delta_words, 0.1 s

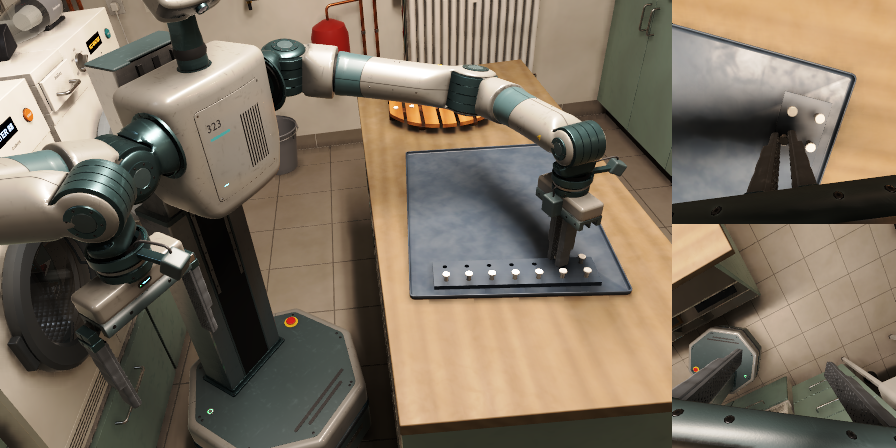R -290 549 461, 0 100 0, -56 0 -83, 128. L 358 759 817, 0 100 0, 31 0 -95, 14. Base. Camera 791, -7 60 79, 99 12 0

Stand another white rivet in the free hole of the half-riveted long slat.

R right 0 tipaway 0 L left 1 up 19 away 3 close 13 B500500500
